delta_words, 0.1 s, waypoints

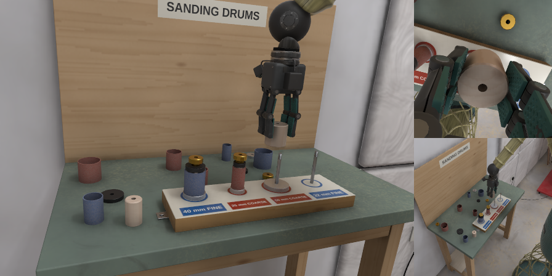R 172 158 687, 0 100 0, 94 0 33, 46. Camera 1180, 1 27 96, 100 -5 0

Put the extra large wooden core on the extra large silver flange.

R left 4 up 2 near 10 tipnear 1 close 8
